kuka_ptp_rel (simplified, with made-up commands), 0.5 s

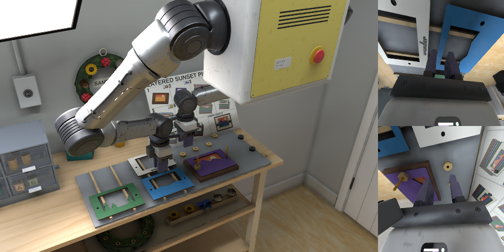R joints 39 9 -87 87 40 -83 -9, 351 51 95, -1 0 -100, 100 -2 -1, 36. L joints 25 43 -80 109 34 -73 -21, 288 190 65, 0 0 -100, -100 2 0, 21. Torso joints 723. Base. Camera -609 592 814, 74 -43 -51, -50 -87 1

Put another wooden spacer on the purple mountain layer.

R: PTP_REL {A1 -0.67, A2 -1.97, A3 -0.01, A4 -8.23, A5 -0.08, A6 4.98, A7 -3.93}
L: PTP_REL {A1 0.05, A2 -0.03, A3 0.02, A4 -0.05, A5 0.03, A6 0.01, A7 -0.04}
